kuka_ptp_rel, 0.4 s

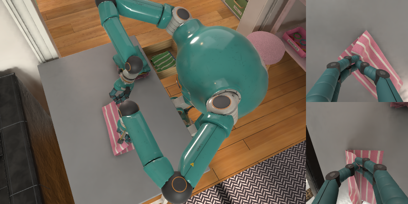R joints 140 53 -96 131 -106 76 108, 457 -42 773, 41 3 -91, -91 -5 -41, 0, tips 0 -3 145, 12 3 147, -12 3 147. L joints 111 70 -67 126 88 -90 -139, 455 149 762, 10 1 -100, 76 -65 7, 0, tips 0 4 144, 12 -3 146, -12 -3 147. Torso joints 272. Base. Camera 480 542 1740, -16 -47 -87, -95 30 2

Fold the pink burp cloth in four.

R: PTP_REL {A1 -1.81, A2 -3.93, A3 -4.56, A4 6.66, A5 -12.12, A6 3.54, A7 12.83}
L: PTP_REL {A1 -1.88, A2 -0.22, A3 -1.63, A4 4.14, A5 -4.14, A6 1.46, A7 2.94}
L: GRIP(0.6)
